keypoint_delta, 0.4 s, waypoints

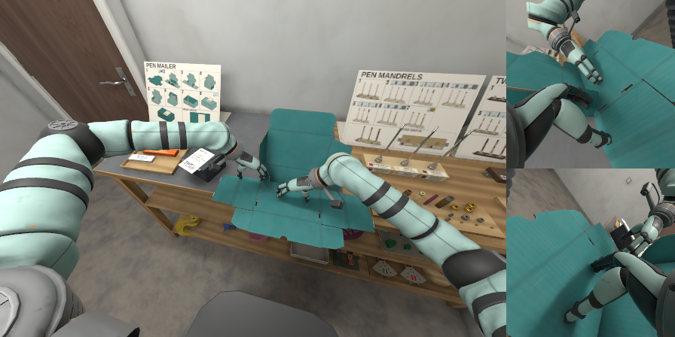R 122 502 317, -1 100 10, -97 -3 24, 81, tips 14 -10 104, 18 89 104, 4 88 105. L -21 461 378, -3 100 7, -100 -3 7, 61, tips 13 -2 104, 18 -77 105, 3 -73 105. Base. Camera 1354, -2 74 67, 100 3 0

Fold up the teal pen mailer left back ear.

R501507501501499499501502499t500501500i500500500m499506500 L536508503495501492504499514i500500500m500494499 B500500500
